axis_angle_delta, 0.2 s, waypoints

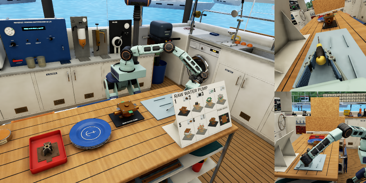R 576 192 43, 24 -87 -43, -96 -27 0, 32. Base. Camera 1389 -648 745, -75 43 -50, 47 88 5

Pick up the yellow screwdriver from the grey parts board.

position: 0.1 -0.6 4.0; rotation: -0.80 -0.24 -0.55 0.6; gripper: 0.0
base: 0.0 0.0 0.0
